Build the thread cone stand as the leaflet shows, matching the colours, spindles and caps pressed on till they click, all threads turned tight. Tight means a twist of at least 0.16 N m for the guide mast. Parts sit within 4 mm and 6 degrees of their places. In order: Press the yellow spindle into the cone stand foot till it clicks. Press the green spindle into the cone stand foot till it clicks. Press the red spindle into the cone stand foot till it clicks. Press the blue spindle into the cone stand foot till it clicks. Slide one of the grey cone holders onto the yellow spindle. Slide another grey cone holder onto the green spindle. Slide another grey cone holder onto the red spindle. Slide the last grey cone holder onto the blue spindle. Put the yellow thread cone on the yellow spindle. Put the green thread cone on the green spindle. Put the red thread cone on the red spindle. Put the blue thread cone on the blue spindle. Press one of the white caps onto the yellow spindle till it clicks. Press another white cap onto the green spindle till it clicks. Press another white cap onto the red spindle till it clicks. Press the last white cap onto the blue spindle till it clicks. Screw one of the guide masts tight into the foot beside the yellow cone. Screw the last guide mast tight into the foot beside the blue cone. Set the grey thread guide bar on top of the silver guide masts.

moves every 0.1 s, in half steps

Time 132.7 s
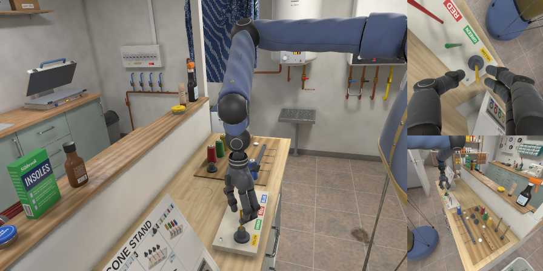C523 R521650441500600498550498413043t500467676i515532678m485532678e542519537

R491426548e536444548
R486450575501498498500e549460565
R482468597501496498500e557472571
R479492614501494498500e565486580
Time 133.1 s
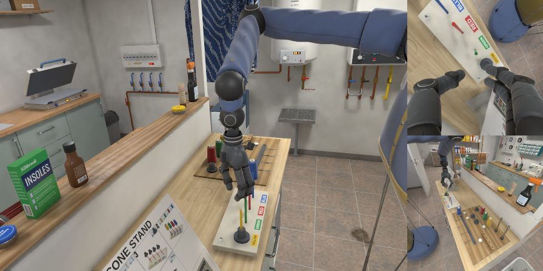C523 R518639456500600498552498414043t500467676i515532678m485532678e552509548

R476506625e568498579
R476516627502496501500e567506574
R479522627502494501500e565512567
R477526626502494501500e562512560
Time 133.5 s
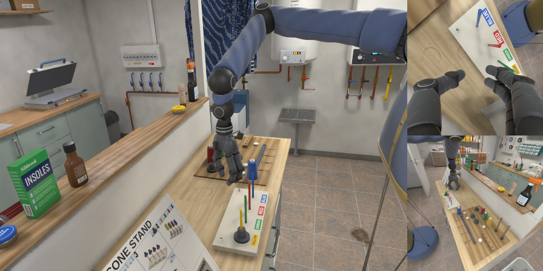C523 R513642483500600498555498417043t500467676i515532678m485532678e566509564

R478526629503496500500
R476526627502496501500
R477524626502494501500
R479524627502494501500e545512534
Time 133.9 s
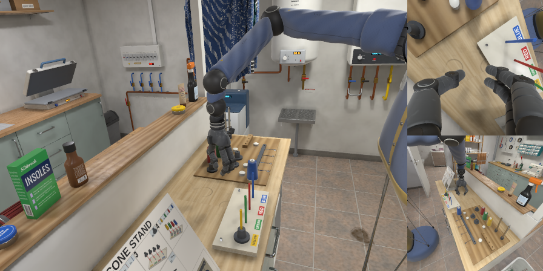C523 R507648511501600498558498419043t500467676i515532678m485532678e578512575

R479524627503496502500e540510530
R476524627503496502500e535514527
R477526626502494501500e529518522
R477528623502494501500e519520515
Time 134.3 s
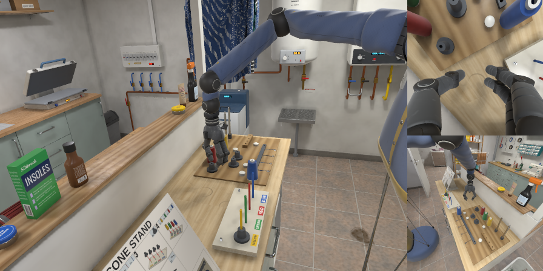C523 R503654535501600499561499421043t500467676i515532678m485532678e586514580

R476528620503496502500
R481530601503496502500e516544512
R487532580e512552511
R494528548
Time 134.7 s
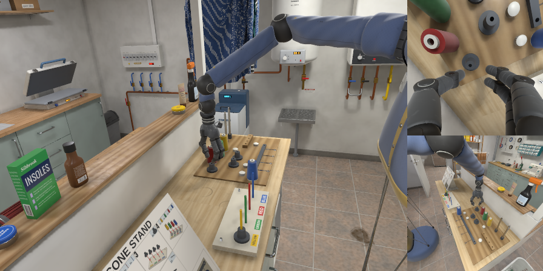C523 R498662561501600499564499423043t500467676i515532678m485532678e590522583

R495518524
R500514503
R500500500
hold
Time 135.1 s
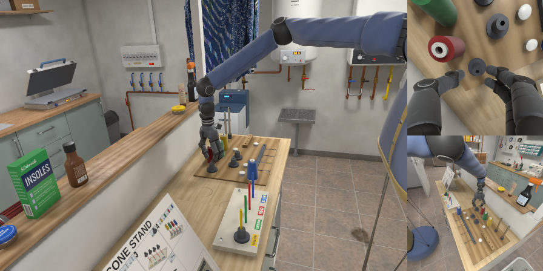C523 R497665564500600500564500423043t500467676i515532678m485532678e589523583

R502498497
hold
hold
hold
R501496496
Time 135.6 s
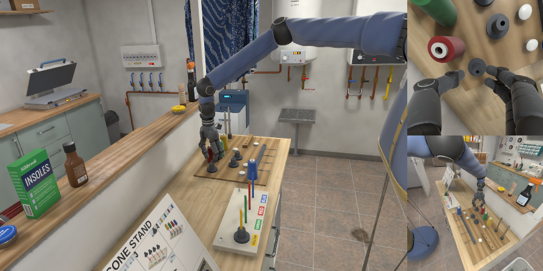C523 R497665564500600500564500423043t500467676i515532678m485532678e589523583

hold
hold
hold
R502510497t500505500i500495500m500495500
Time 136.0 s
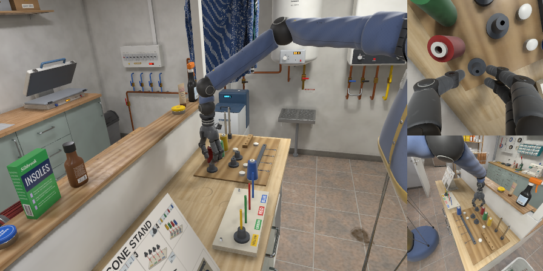C523 R497665564500600500564500423043t500467676i515532678m485532678e589523583

R501524496
R501534496i500495500m500495500
R501534496t500505500i500495500m500495500
R502528497i500495500m500495500
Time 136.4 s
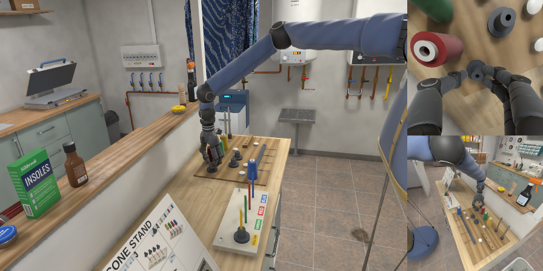C523 R497673564500600500564500423030t500473676i515525678m485525678e588528582

R501518498t500504500i500495500m500495500
R502508497t500504500i500495500m500495500
Rt500504500i500495500m500495500
R501498496t500504500i500495500m500495500
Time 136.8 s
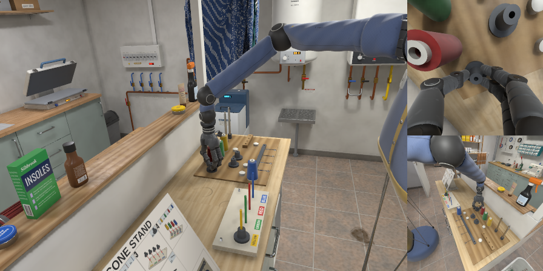C523 R498675564500600500564500423020t500477677i515520678m485520678e587530582

Rt500499500i500495500m500499500
Rt500502499i500499499m500498499
Rt500505498i500497498m500496498
Rt500506498
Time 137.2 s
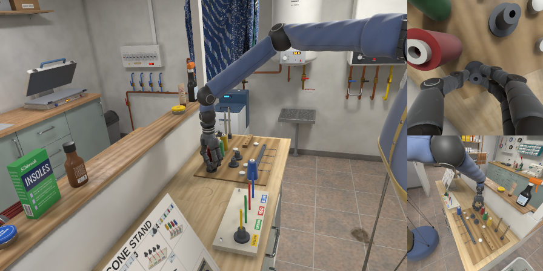C523 R497675564500600500564500423019t500478676i515518678m485519678e587530582

Rt500505499i500498499m500497499
R501494498
R501490498
R502480497
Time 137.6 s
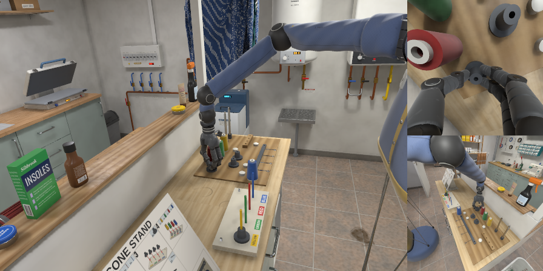C523 R497674564500600500564500423019t500478677i515519678m485519678e587529582

R503466492
R508450476
R514436452m500496499e506466502
R522432421500504500500e504464501
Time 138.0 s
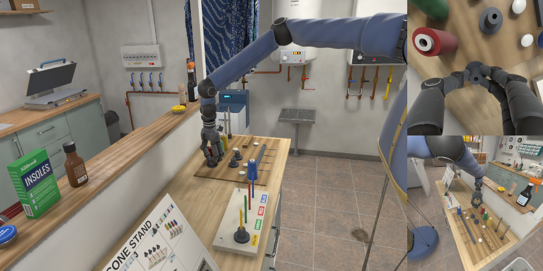C523 R499664557499600500563501423019t500478677i515519678m485519678e590524583

R530434397501506498500t500505498i500497499e501468498
R533440384501506498500e490476493
R536454377500504497500t500506498i500496499m500495498e483486489
R533456374498506499500e475484483
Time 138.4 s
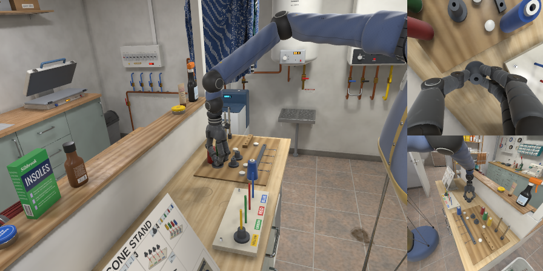C523 R506652533499600501560501420018t500479676i515519678m485519678e589518583

R536462374498506499500
R537464372498506499500
R537460372500506497500
R537462372500506497500e453488466
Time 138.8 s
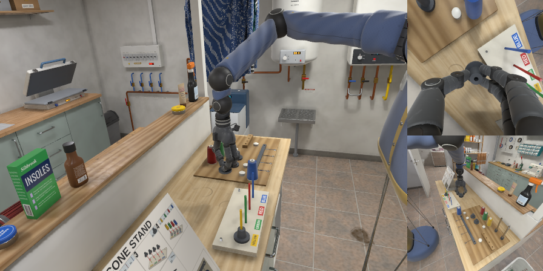C523 R513646510499600501557501418018t500479676i515519678m485519678e582515578

R535462371498506499500e451484462
R537462372498506499500e447486457
R537462372e443486452
R536466374498504499500e440488444
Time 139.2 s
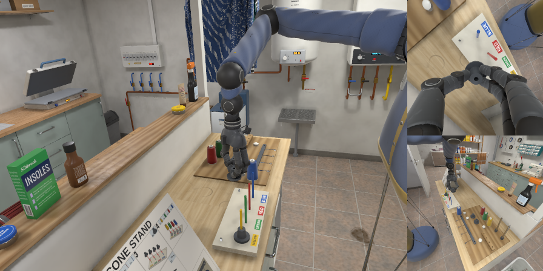C523 R521637481499600501553501415018t500479676i515519678m485519678e570511568

R535474378498506499500
R531488396500506497500
R525502418
R516512449498502499500
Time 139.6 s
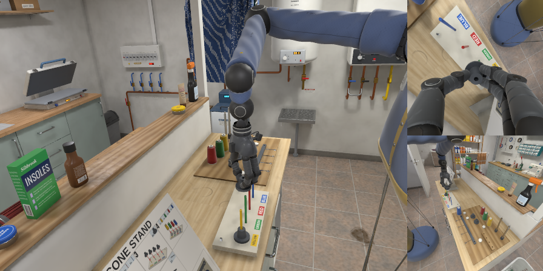C523 R526636462500600501550501414018t500479676i515519678m485519678e558511555

R509518474
R504512491
hold
hold
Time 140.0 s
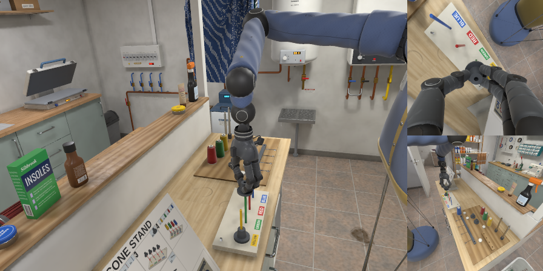C523 R527638460500600500550500413018t500479676i515519678m485519678e556513554

R501498496
hold
R502504494
R503510492
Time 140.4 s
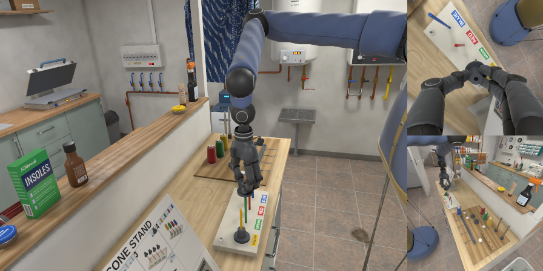C523 R527639459500600500550500413018t500479676i515519678m485519678e555514553

R502512494
R502512497
R502514497
R502520497e498512499
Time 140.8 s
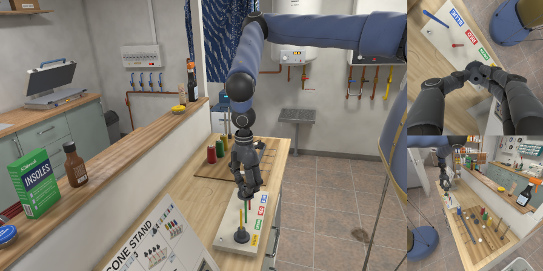C523 R527643459500600500550500413018t500479676i515519678m485519678e555516553

R502536497
R501552496
R502572497
R502584497
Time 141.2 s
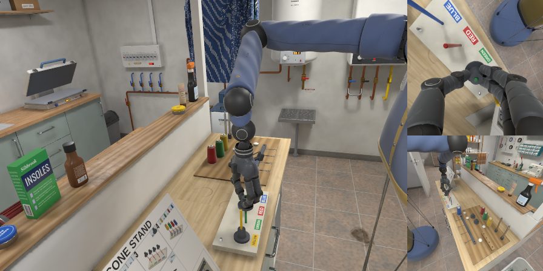C523 R527656459500600500550500413018t500479676i515518678m485519678e553524552

R502586497
R502578497e496552495
R504558498
R502534497
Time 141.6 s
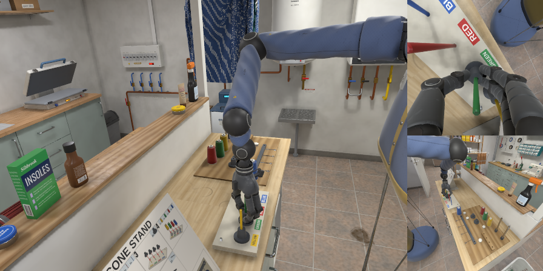C523 R527671459500600500550500413018t500478676i515518678m485519678e552535550

R502514497
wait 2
Rt500504498i500498499m500497499
Rt500501500i500499500m500499500
Rt500499500i500501500m500501500
Rt500498500i500502500m500502500
Rt500497500i500504500m500504500
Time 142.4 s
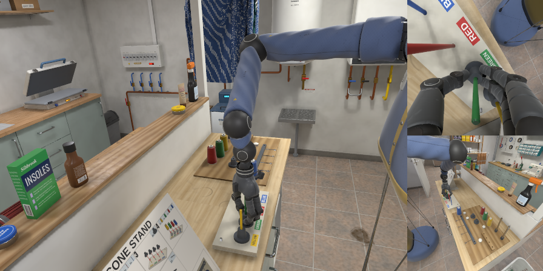C523 R528672459500600500550500413020t500477677i515519678m485520678e552537550

Rt500496500i500505500m500505500
R501500498t500490500i500511500m500511500
Rt500492500i500510500
hold
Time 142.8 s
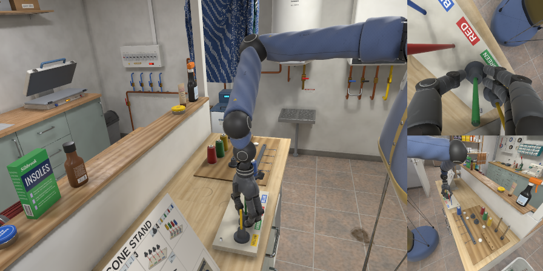C523 R528672459500600500550500413039t500468677i515528678m485529678e552537550

hold
R500494497
R500486497
R502472497
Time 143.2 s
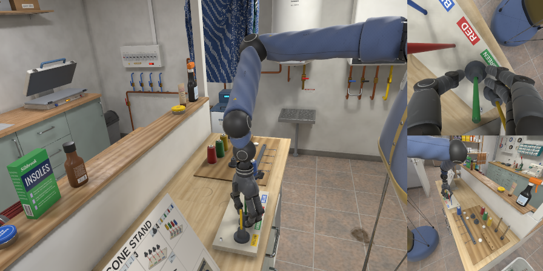C523 R527671459500600500550500413043t500466677i515531678m485532678e552536550

R502448497
R501424498
R500400500e510430510
R502390501e515420516
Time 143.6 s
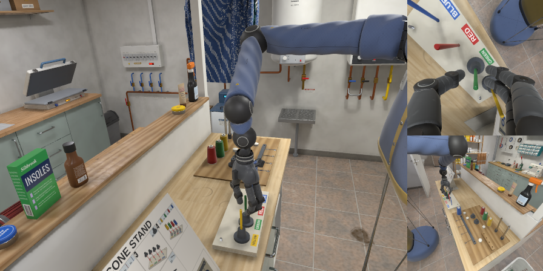C523 R527656459499600500550500413043t500466677i515532678m485532678e553526552

R500396513e523426520
R499412527501502498500e533440530
R500436550e546456545
R498454572500504497500e561468559
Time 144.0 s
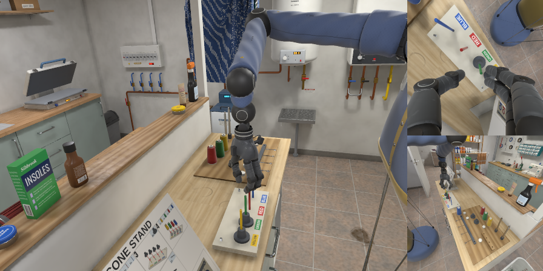C523 R528639463499600500549501413043t500466677i515532678m485532678e560512558

R499476597e575482570
R500494616500506500500e588498577
R500510623502506501500e590510576
R500522626502506501500e591516572
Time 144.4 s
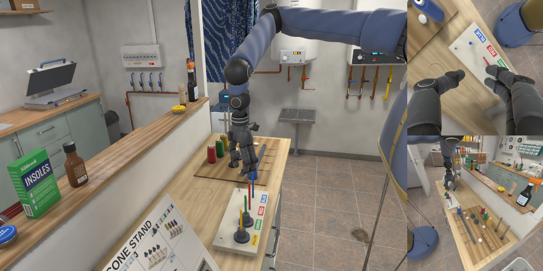C523 R527636488500600500546500411043t500466677i515532678m485532678e577510574

R500528623501506498500e586520563
R500530623501506498500e583520556
R501530624502506501500e582520550
R500530626502506501500e579520545
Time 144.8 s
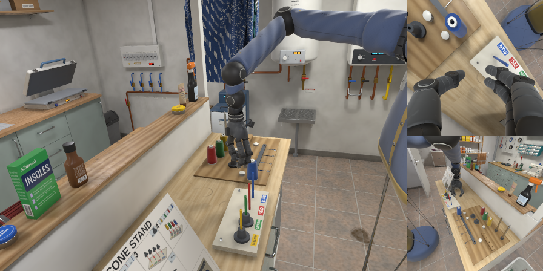C523 R527643515500600499542499409043t500466677i515532678m485532678e595514586

R500530626502506501500e575520540
R500530626502506501500e564520531
R500528626502506501500
R498530624502506501500
